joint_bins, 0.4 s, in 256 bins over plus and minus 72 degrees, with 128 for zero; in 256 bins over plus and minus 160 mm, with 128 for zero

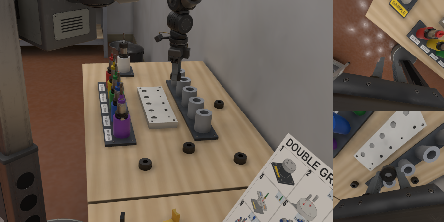R joints 94 23 -121 103 -60 -3 -130, 494 -192 167, 1 0 -100, 88 47 1, 41. L joints 106 54 -116 135 -74 -2 -23, 380 336 262, 0 0 -100, -20 -98 0, 25. Torso joints 932. Base. Camera -553 -1063 738, 67 58 -47, 68 -73 6

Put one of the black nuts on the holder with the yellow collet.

132 105 135 134 124 132 116 3 128 128 128 128 128 128 128 58 128 128 128 128
